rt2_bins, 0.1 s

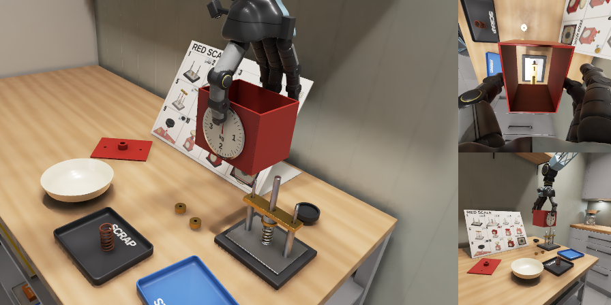R 654 -391 284, 1 0 -100, 91 -41 1, 104, tips 0 -67 176, 30 95 176, 0 60 178, -30 95 176. Camera 72 -541 514, 84 25 -49, 34 -94 9

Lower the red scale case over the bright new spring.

0 122 112 128 128 128 128 107 128 128 128 128 128 128 128 128 128 128 128 128
